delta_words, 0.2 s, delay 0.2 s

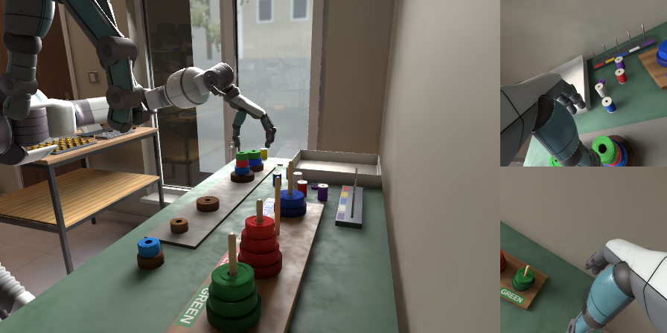R -174 32 315, 0 100 0, 94 0 -34, 119, tips 21 -14 152, 30 130 154, 6 130 155. L 6 252 1122, 0 100 -1, -100 0 7, 86, tips 21 -5 153, 30 -111 155, 5 -111 154. Base. Camera 1246, 0 29 96, 100 1 0

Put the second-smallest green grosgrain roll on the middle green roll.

R right 0 tipaway 0t500500500 L right 5 down 22 away 93 ccw 4 close 1t500500500i500501500m500500500 B500500500
